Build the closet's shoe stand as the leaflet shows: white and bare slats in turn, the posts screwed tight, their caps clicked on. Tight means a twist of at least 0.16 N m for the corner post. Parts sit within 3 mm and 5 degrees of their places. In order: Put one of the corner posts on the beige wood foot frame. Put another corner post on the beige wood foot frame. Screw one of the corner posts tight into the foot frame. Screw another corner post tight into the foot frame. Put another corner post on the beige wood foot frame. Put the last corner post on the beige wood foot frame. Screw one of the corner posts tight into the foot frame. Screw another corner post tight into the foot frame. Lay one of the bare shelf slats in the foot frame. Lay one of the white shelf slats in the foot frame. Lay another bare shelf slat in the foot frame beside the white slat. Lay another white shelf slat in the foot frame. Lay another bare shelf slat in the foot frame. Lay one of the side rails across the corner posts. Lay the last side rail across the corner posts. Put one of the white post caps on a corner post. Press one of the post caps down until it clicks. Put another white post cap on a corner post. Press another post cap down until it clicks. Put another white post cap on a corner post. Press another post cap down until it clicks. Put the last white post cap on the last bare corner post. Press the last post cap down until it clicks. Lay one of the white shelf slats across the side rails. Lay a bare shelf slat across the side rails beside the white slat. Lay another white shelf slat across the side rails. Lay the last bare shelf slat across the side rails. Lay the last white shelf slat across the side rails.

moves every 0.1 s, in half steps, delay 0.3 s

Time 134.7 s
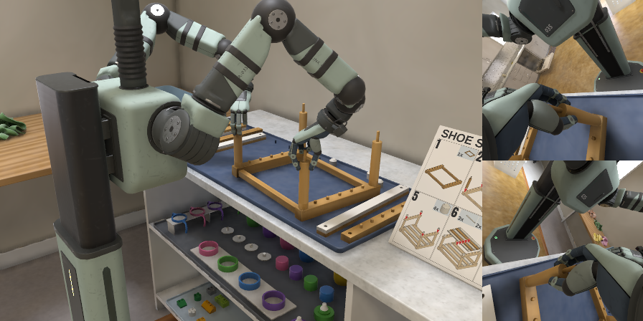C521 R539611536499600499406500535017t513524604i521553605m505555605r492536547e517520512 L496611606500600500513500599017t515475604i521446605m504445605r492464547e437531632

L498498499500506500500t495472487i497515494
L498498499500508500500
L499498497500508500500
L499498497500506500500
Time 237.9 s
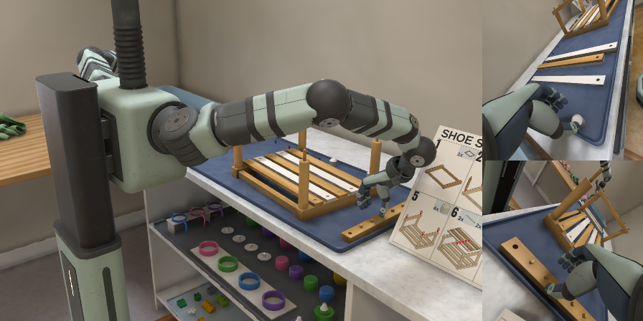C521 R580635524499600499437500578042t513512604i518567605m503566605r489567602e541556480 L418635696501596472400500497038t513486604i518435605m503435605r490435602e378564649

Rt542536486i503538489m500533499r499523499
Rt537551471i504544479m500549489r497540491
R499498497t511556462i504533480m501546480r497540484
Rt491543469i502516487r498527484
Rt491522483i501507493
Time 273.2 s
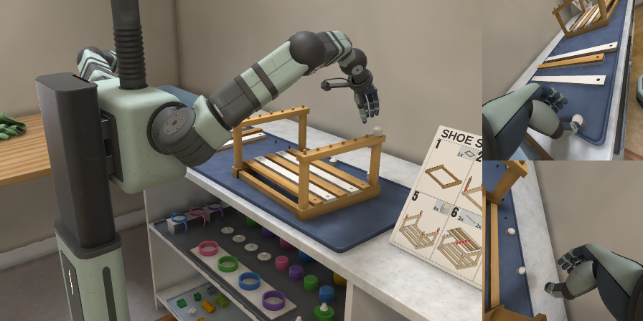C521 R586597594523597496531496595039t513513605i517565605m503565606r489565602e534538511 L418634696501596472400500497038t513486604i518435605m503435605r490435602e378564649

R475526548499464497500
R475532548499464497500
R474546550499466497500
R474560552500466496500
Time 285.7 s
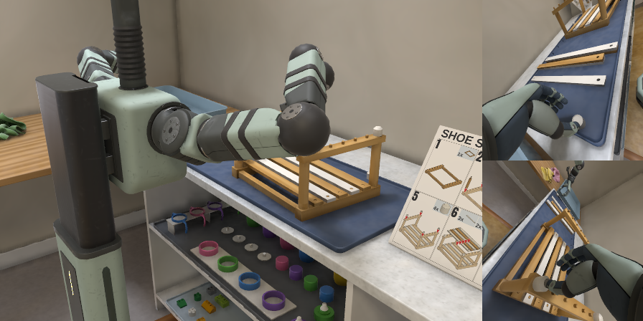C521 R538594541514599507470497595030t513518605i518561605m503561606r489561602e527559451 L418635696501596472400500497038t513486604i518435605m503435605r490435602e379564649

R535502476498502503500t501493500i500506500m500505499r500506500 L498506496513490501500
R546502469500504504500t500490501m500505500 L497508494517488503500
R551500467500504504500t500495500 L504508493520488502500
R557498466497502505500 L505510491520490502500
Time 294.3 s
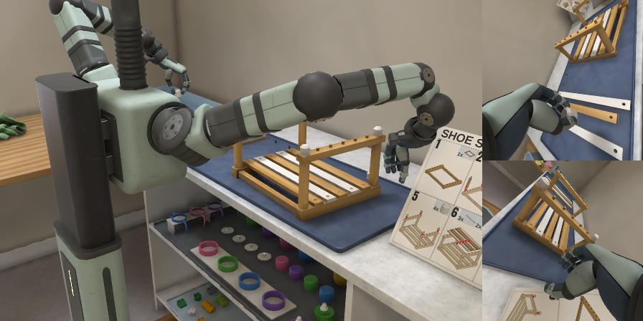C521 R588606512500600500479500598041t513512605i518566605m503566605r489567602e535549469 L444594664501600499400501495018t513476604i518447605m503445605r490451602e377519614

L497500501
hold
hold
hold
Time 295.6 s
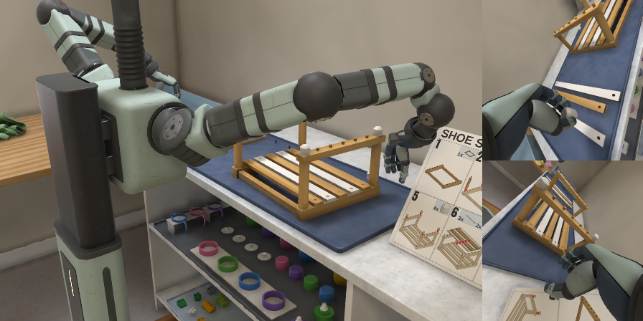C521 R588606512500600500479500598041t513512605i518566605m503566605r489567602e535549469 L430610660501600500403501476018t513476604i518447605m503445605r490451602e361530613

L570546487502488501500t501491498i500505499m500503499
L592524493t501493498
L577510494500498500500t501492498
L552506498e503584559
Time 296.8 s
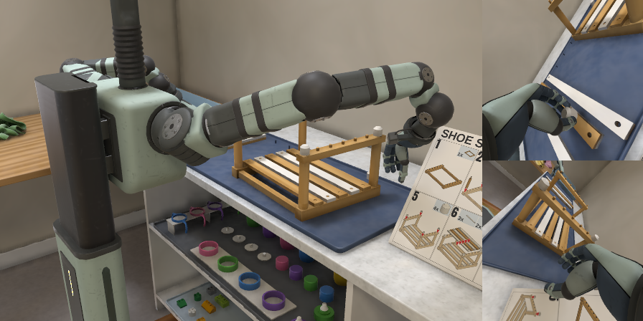C521 R588606512500600500479500598041t513512605i518566605m503566605r489567602e535549469 L463628655501600499407500463018t513476604i518447605m503445605r490451602e375582649

L534414437502532501500t501493498i499505499m500503499e564454521
L525410436502532501500i500504499e550438513
L526410439500532500500e548430505
L527412437500532500500e546430501
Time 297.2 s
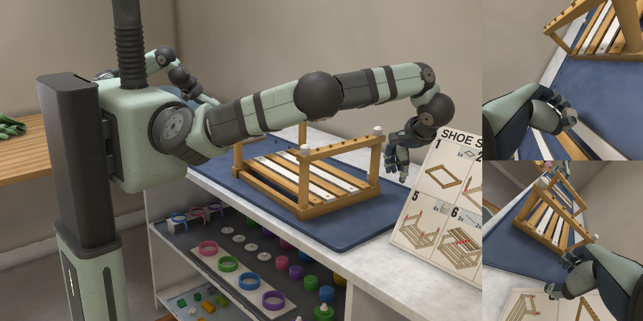C521 R589606512500600500479500598041t513512605i518566605m503566605r489567602e535550469 L475616646500600500402500479018t513476604i518447605m503445605r490451602e393580655

L530416432500532500500e549430496
L534434421501526498500e547430490
L539456412501520498500e548430484
L541484408502514497500e550438481
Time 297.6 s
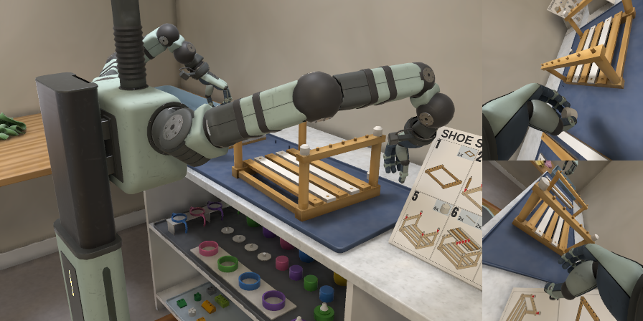C521 R588606512500600500479500598041t513512605i518566605m503566605r489567602e535550469 L482597632500600500400500503018t513476604i518447605m503445605r490451602e403564655

L539510412502506497500e550446478
L529518429e543456478
L519514451499500497500e534476485
L508508474t500491498i499506499e520492493
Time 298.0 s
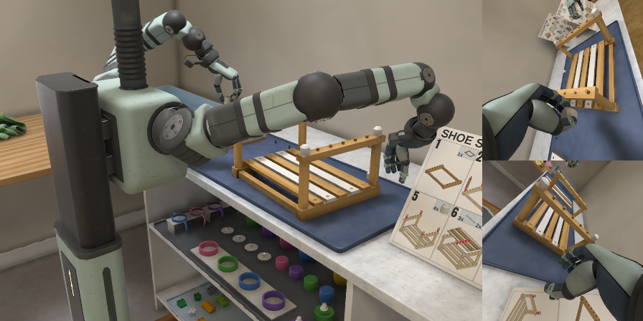C521 R589606511500600500479500598041t513512605i518566605m503566605r489567602e535550469 L491590613501600502401501517018t513476604i518447605m503445605r490451602e414550651

hold
Lm501503499
Lt501492498
hold
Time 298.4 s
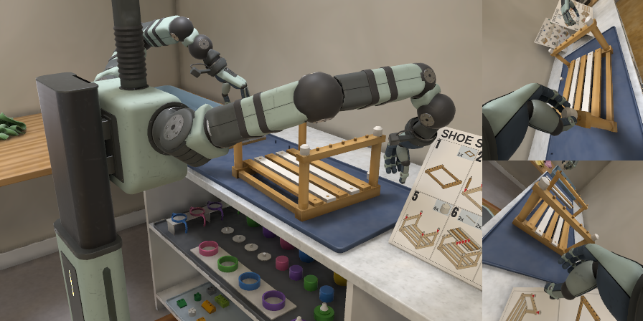C521 R589606511500600500479500598041t513512605i518566605m503566605r489567602e535550469 L496593604502600502401502517018t513476604i518447606m503445605r490451602e419546649

hold
Lt500493498i500504498
hold
hold
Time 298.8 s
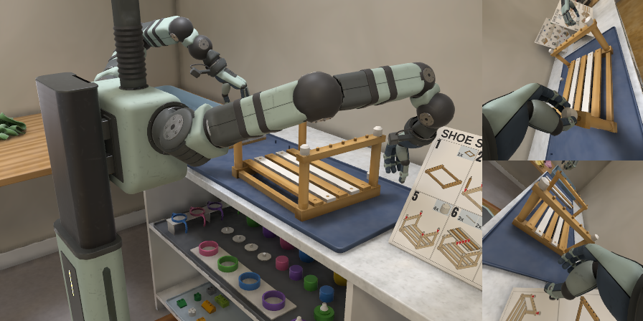C521 R589606512500600500479500598041t513512605i518566605m503566605r489567602e535550469 L495593604502600502401502517018t513476604i518447606m504445605r490451602e419546649

Lm500503499
hold
hold
hold
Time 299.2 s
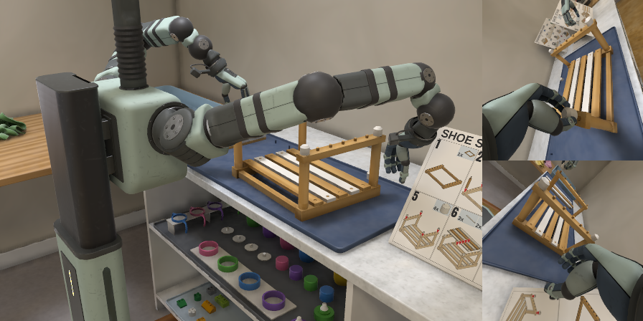C521 R589606512500600500479500598041t513512605i518566605m503566605r489567602e535550469 L495593604502600502401502517018t513476604i518447605m504445605r490451602e419546649

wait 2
L496500502
L496506502503500499500
L496510502504500500500
L497510501503500502500
L497508501503500502500
L497506501
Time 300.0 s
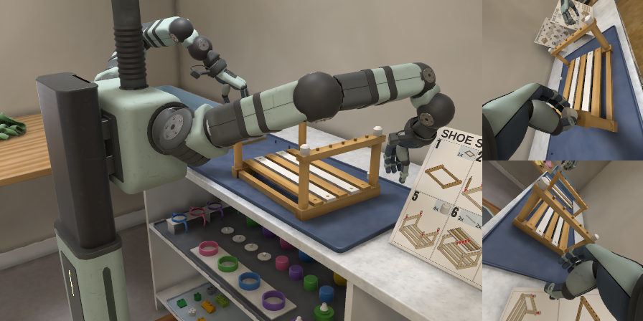C521 R589606512500600500479500598041t513512605i518566605m503566605r489567602e535550469 L495594605502600504401501517018t513476604i518447605m504445605r490451602e419546649

L497504501
L497504501
L497506501
L497508501
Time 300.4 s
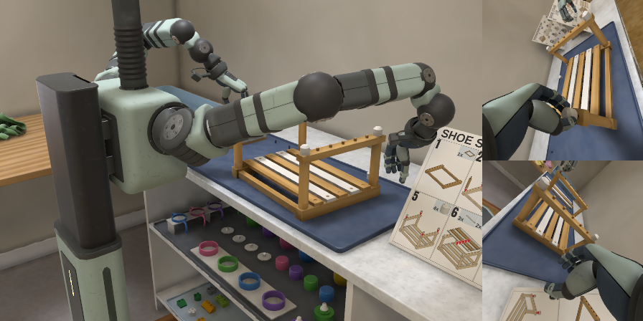C521 R589606512500600500479500598041t513512605i518566605m503566605r489567602e535550469 L495596605501600505401500517018t513476604i518447605m504445605r490451602e420546649

L497510501
L497508501
L496508500t501493499
hold
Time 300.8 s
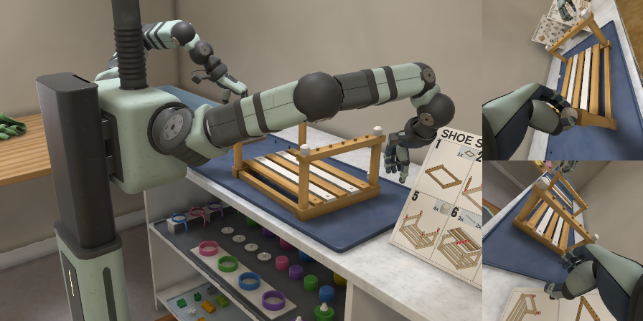C521 R589606511500600500479500598041t513512605i518566605m503566605r489567602e535550469 L496598605501600505401500517018t513476604i518447605m504445605r490451602e420547649

hold
L497500501t501492498i499505499m500504499
hold
Lt501494499i499504499m500503499
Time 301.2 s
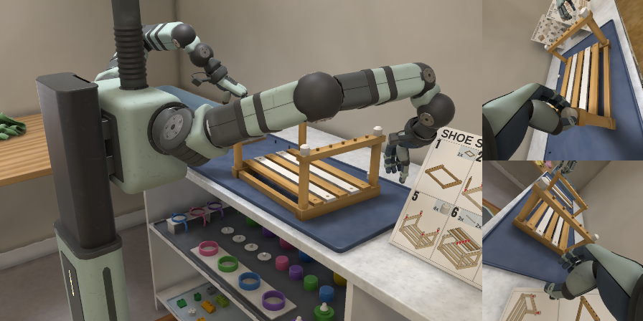C521 R589606511500600500479500598041t513512605i518566605m503566605r489567602e535550469 L496599605501600505401500517018t513476604i518447605m504445605r490451602e420548649

Lt500499500i500501500m500501500
Lt500501500i501500500m500499500
Li501499500r500499500
Lt500501500m500499500r500498500
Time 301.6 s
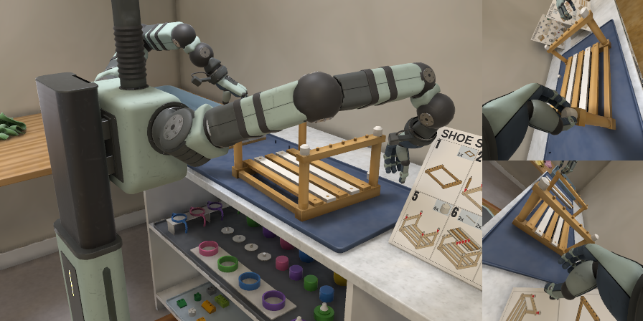C521 R589606511500600500479500598041t513512605i518566605m503566605r489567602e535550469 L496599605501600505401500517018t513476605i518446605m503445605r490451602e421548649

Lt500501500i500499500m500499500r500498500
Lt500504500i500496500m500496500r500496500
Lt500504500i500496500m500496500r500496500
Li500496500r500495500
Li499498500r500493500
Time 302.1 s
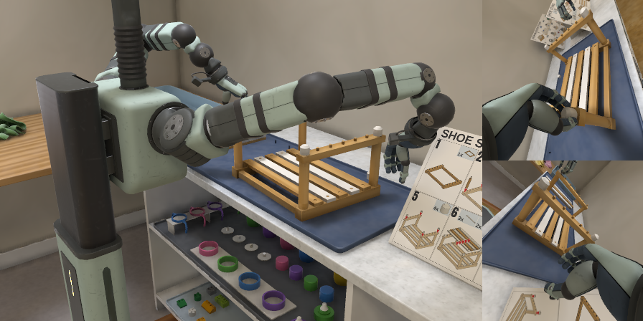C521 R589606512500600500479500598041t513512605i518566605m503566605r489567602e535550469 L496599605501600505401500517023t513479605i519444605m503442605r490448602e421548649

Lr500494500
Li499499500
L497496501i500499500r500498500
L497482501
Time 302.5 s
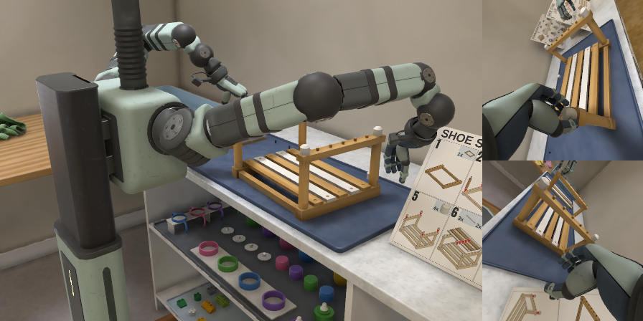C521 R589606512500600500479500598041t513512605i518566605m503566605r489567602e535550469 L496599605501600505401500517029t513481605i518440605m503440605r490442602e421548649

L498470499
L507472500
L517480498
L523492500
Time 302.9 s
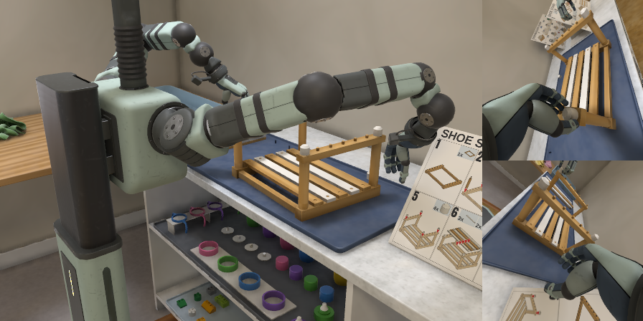C521 R589606512500600500479500598041t513512605i518566605m503566605r489567602e535550469 L496596605501600505401500517030t513482605i518439605m503439605r490439602e420546648

L522500501
L511502502
L500500500
hold
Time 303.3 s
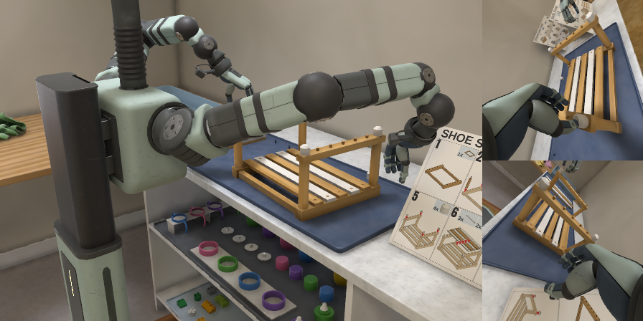C521 R589606511500600500479500598041t513512605i518566605m503566605r489567602e535550469 L500593605501600505401500517030t513482605i518439605m503439605r490439602e424544647

hold
hold
L497504501
L497508501
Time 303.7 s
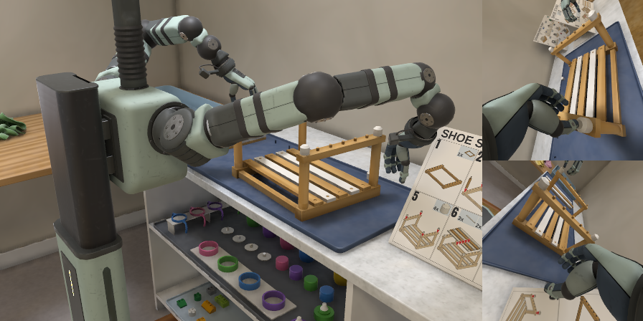C521 R588606512500600500479500598041t513512605i518566605m503566605r489567602e535550469 L501593605501600505401500517030t513482605i518439605m503439605r490439602e424544647

L497508501
L497508501
L496510500
L497514501
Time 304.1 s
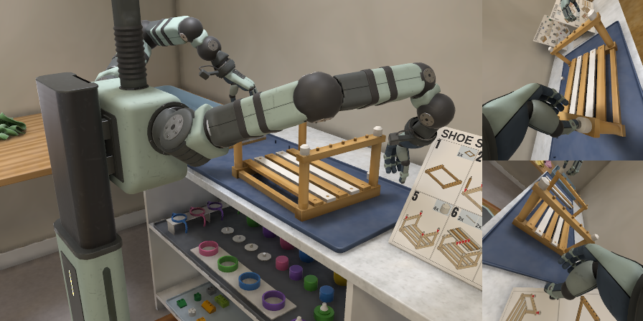C521 R589606512500600500479500598041t513512605i518566605m503566605r489567602e535550469 L501595605501600505401500517030t513482605i518439605m503439605r490439602e424545647

L499518502
L498522503
L496526502e507520508
L498500503
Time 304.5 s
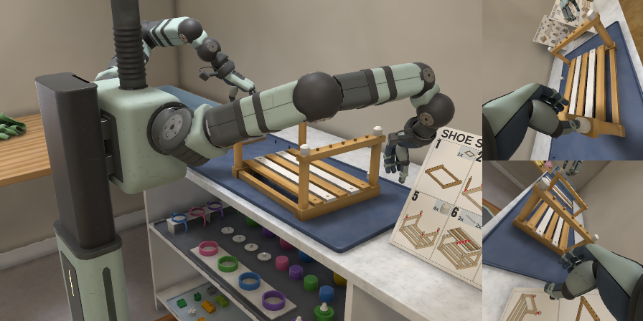C521 R588606511500600500479500598041t513512605i518566605m503566605r489567602e535550469 L501595604502600505401501517030t512482604i518439605m503439605r490439602e425545647

L498500503
hold
hold
hold
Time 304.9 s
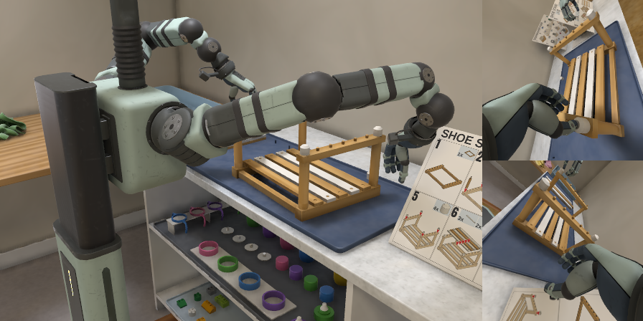C521 R589606512500600500479500598041t513512605i518566605m503566605r489567602e535550469 L501595605500600505401500517030t512482604i518439605m503439605r490439602e425546647

hold
L495488501t501503500i500498500m500497500r500497500
L495472501t501506500i500496500m500496500r500496500
L496456500t500505500
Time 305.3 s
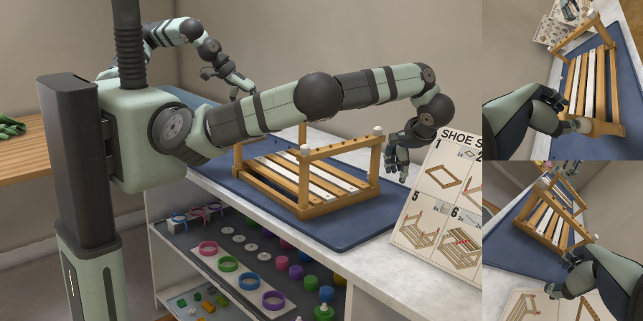C521 R588606511500600500479500598041t513512605i518566605m503566605r489567602e535549469 L501595605501600505401500517030t512481604i518439605m503439605r490439602e425546647

L497450498t500502500
L497458498
L497472501
L497486501
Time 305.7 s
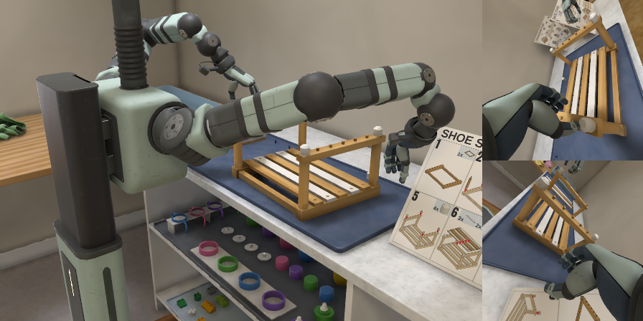C521 R589606512500600500479500598041t513512605i518566605m503566605r489567602e535549469 L501588605501600505401500517038t513486604i518436606m503436605r490435602e424542645

L497494501
hold
hold
B500500499
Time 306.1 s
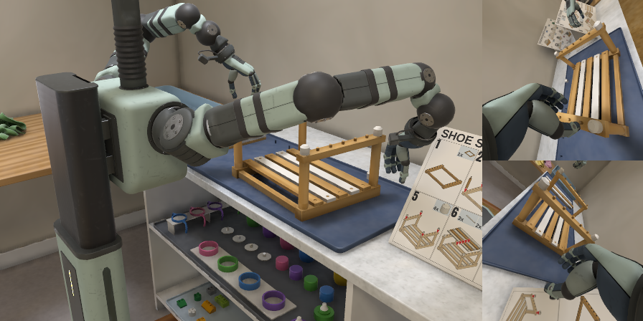C521 R589606512500600500479500598041t513512605i518566605m503566605r489567602e535549469 L501583605501600505401500517038t513486604i518435606m503436605r490435602e423540644

B500500493
B500500480
B500500465
B500500452
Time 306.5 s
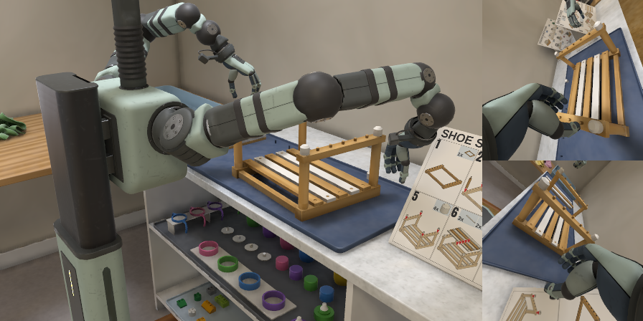C521 R588606510500600500480500598041t513512605i518566605m503566605r489567602e534549468 L502583604501600505402501518038t513486604i518435606m503436605r490435602e424540644

B500500443
B500500435
B500500430
B500500427
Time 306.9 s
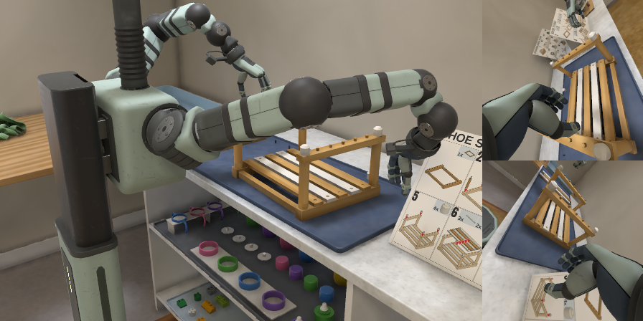C521 R584606488500600500493500600041t513512605i518566605m503566605r489567602e525549454 L511583593502600505405500531038t513486604i518435606m503436605r490435602e440540644

B500500428
B500500433
B500500439
B500500449
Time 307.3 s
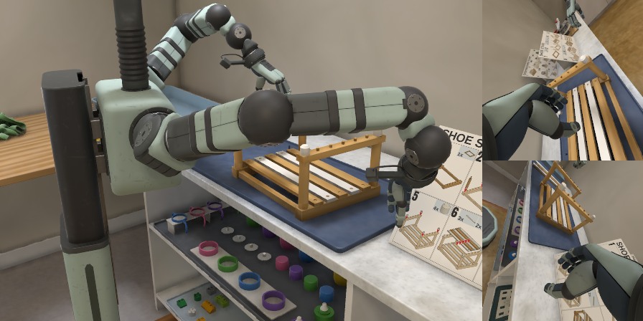C521 R572606455500600500515500599041t513512605i518566605m503566605r489567602e506549434 L523583573503600504414500551038t513486604i518435606m503436605r490435602e464540638

B500500461
B500500475
B500500489
hold
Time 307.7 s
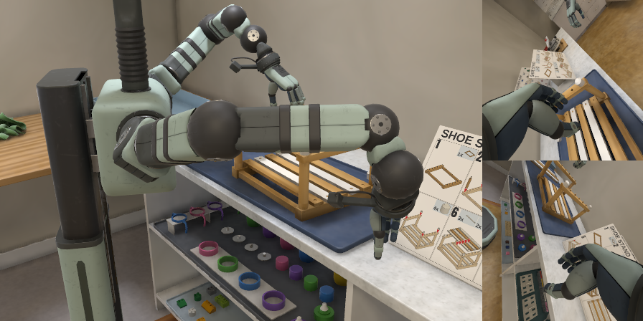C521 R557606432500600500531500595041t513512605i518566605m503566605r489567602e490549423 L529583556504600504424500564038t513486604i518435606m503436605r490435602e481540631

hold
B500500500 E507500
E530500
E562500
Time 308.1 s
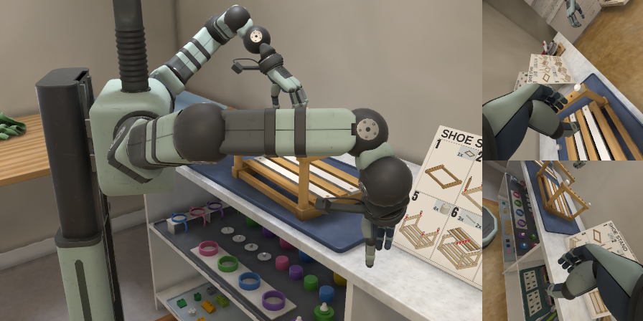C521 R556606431500600500532500595041t513512605i518566605m503566605r489567602e488549422 L529583556504600504424500565038t513486604i518435606m503436605r490435602e483540630

E589500
E600500
E589500
E559500
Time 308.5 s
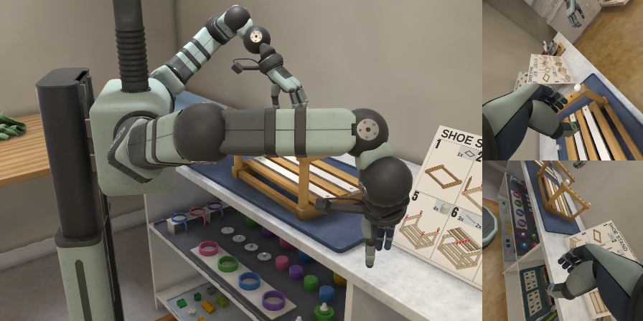C521 R556606431500600500532500595041t513512605i518566605m503566605r489567602e488549422 L529583555504600504424500565038t513486604i518435606m503436605r490435602e483540630

hold
hold
hold
hold
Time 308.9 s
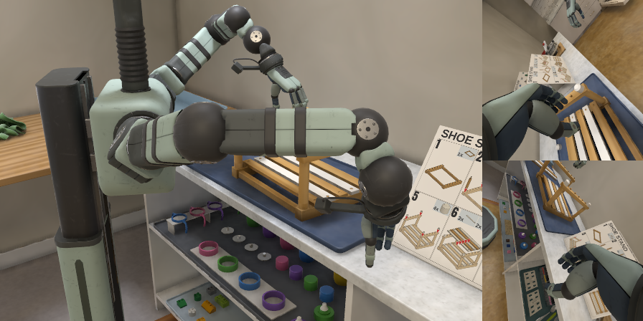C521 R556606431500600500532500595041t513512605i518566605m503566605r489567602e488549422 L529583555504600504424500565038t513486604i518435606m503436605r490435602e483540630

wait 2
L510510510501502498500t500499500i500501500m500501500r500501500
L526524519502506497500
L542540531502508497500
L556550539503510495500
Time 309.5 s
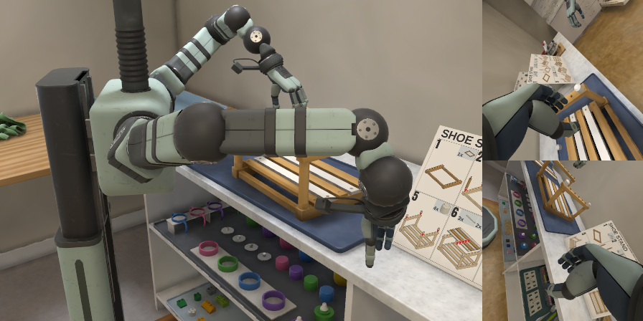C521 R556606431500600500532500595041t513512605i518566605m503566605r489567602e488549422 L530584556504600504425501566038t513486604i518436606m503436605r490435602e483540630

L563558543505510496500
L565558544506512494500
L565558544504512493500
L563558543504512493500e518544505
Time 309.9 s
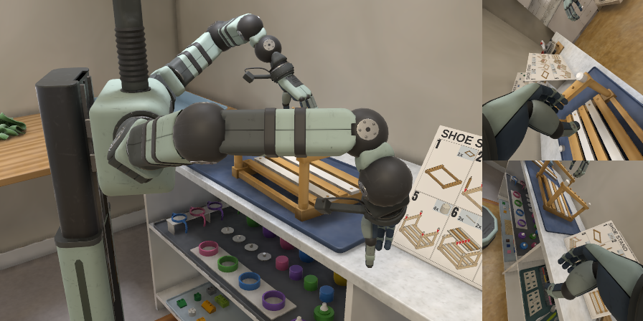C521 R556606431500600500532500595041t513512605i518566605m503566605r489567602e488549422 L540593563507600506429501570036t513485604i518436606m503436605r490436602e485548633

L563560543506512494500e521544500
L565560544506512494500
L567558544504512493500
L568556543504512493500
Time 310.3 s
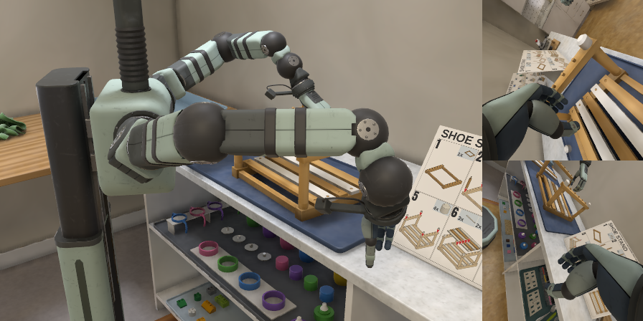C521 R556606431500600500532500595041t513512605i518566605m503566605r489567602e488549422 L555606572511599509436501577036t513485604i518436606m503436605r490436602e489557635

L568554543504510493500
L568552545506510494500
L572550547505510496500
L572546547503510495500
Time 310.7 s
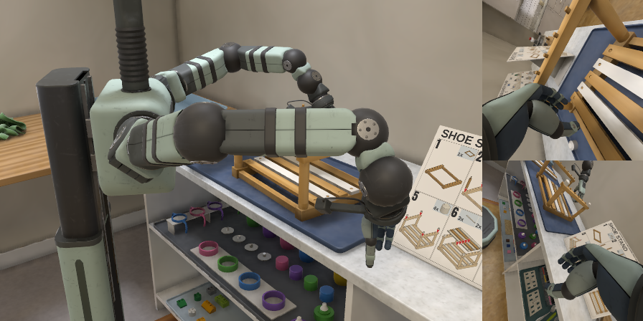C521 R556606431500600500532500595041t513512605i518566605m503566605r489567602e487549422 L570620581516598511443500582036t513485604i518436606m503436605r490436602e494563632

L568538545503508495500
L563532543503506495500
L550522533502504497500
L533512523502502497500
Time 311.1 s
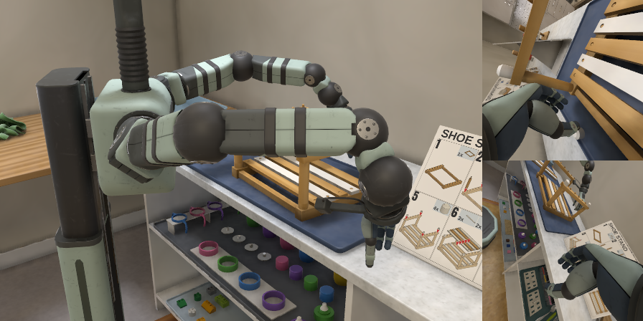C521 R556606431500600500532500595041t513512605i518566605m503566605r489567602e487549422 L586631592520597512450499586036t513485604i518436606m503436605r490436602e502568621

L514502512
L501498507501500498500
hold
hold
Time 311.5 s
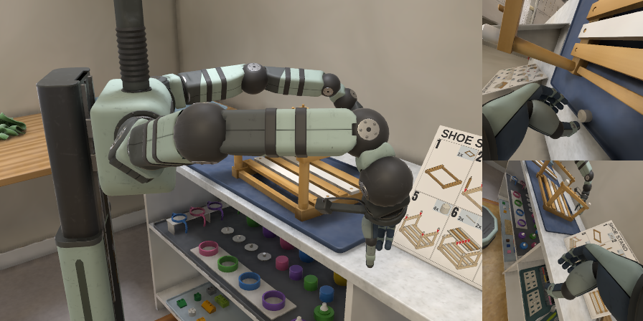C521 R556606431500600500532500595041t513512605i518566605m503566605r489567602e487549422 L597635598523596513453499588036t513485604i518436606m503436605r490436602e508573609

hold
hold
hold
hold
hold
